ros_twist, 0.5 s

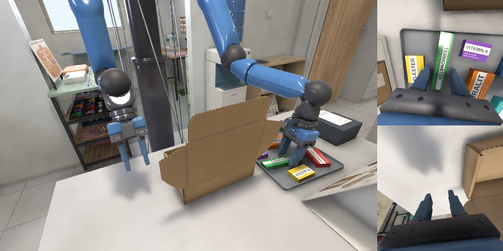R 462 -193 900, 42 0 -91, 0 100 0, 40. L 565 283 814, -3 -14 -99, -98 20 0, 48. Base. Camera 872 -197 1234, -80 32 -51, 40 91 -5

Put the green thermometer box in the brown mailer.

right_twist: {linear: {x: 0.000, y: 0.000, z: 0.000}, angular: {x: 0.00, y: 0.00, z: 0.00}}
right_gripper: {position: 0.040}
left_twist: {linear: {x: -0.002, y: 0.001, z: -0.022}, angular: {x: 0.00, y: 0.00, z: 0.00}}
left_gripper: {position: 0.008}
cmd_vel: {linear: {x: 0.000, y: 0.000}, angular: {z: 0.000}}
